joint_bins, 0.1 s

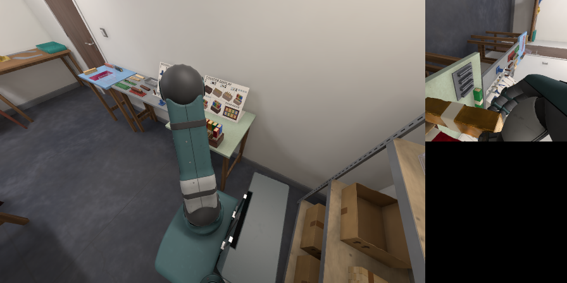R joints 52 24 128 -28 -66, 377 -451 240, -11 -76 -64, 99 -9 -7, 26, tips 15 27 124, 24 66 125, 6 68 125. Torso joints 708. Base. Head -64 50. Camera -28 104 855, 28 -58 -77, -90 -44 0

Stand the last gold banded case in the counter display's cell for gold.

128 128 128 128 128 28 128 128 128 128 128 128 128 128 128 128 113 128 132 128 128
